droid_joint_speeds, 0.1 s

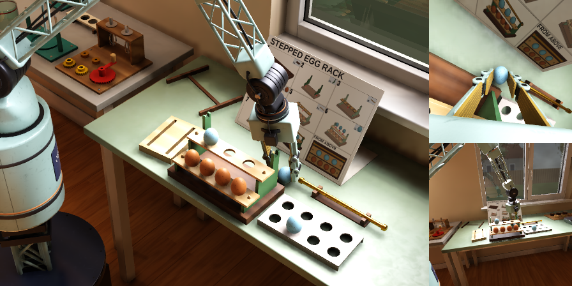R joints 23 43 106 20 21 -103, 795 -287 37, 22 4 -98, 87 -47 17, 42. Torso joints 56. Base. Camera 321 -1686 1390, 14 75 -65, 98 -18 1

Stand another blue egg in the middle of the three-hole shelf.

[0.02, -0.12, 0.01, 0.02, 0.12, -0.02, 0.77, 0.000, 0.000, 0.000, 0.00]
